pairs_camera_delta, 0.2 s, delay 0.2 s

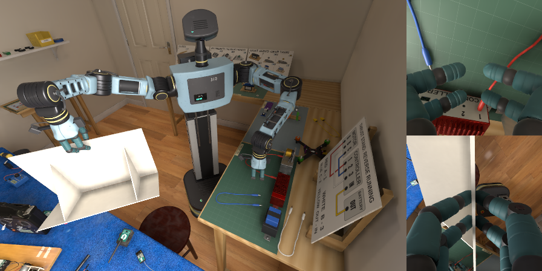R -423 40 663, 2 67 74, -29 -70 65, 0, tips 19 -6 130, 19 6 130, -19 6 130, -19 -6 130. L 259 190 925, 8 77 63, 21 -63 75, 17, tips 19 17 109, 19 -17 109, -19 -16 109, -19 16 109. Base. Camera 800, -8 -78 -62

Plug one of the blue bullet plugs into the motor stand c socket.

R: position x=+0 y=+0 z=-1 rotation rx=+0.0 ry=+0.0 rz=+0.0 thumb thumb_x=+0 thumb_y=+25 thumb_z=-16 index index_x=+0 index_y=-41 index_z=-42 middle middle_x=+0 middle_y=-42 middle_z=-43 ring ring_x=+0 ring_y=+40 ring_z=-37 | L: position x=-47 y=+60 z=-39 rotation rx=-1.2 ry=-4.0 rz=-3.0 grip=+1 thumb thumb_x=+0 thumb_y=+1 thumb_z=+0 index index_x=+0 index_y=+0 index_z=+0 middle middle_x=+0 middle_y=+0 middle_z=+0 ring ring_x=+0 ring_y=+0 ring_z=+0 | base forward=+0 left=+0 turn_left=+0.0
